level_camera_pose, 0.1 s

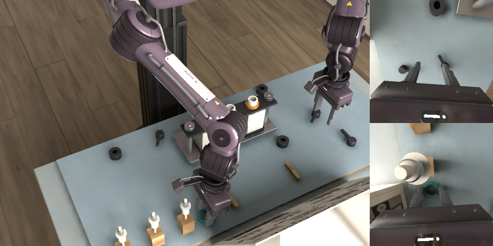R 43 1056 643, -12 99 -6, -44 0 90, 35. L 386 1008 938, -1 100 0, -45 0 89, 52. Base. Camera 1933, 0 74 67, 100 1 0
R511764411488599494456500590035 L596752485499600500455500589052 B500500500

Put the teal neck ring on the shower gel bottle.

R511760413488599494456500590025 L597752485500600500455500589052
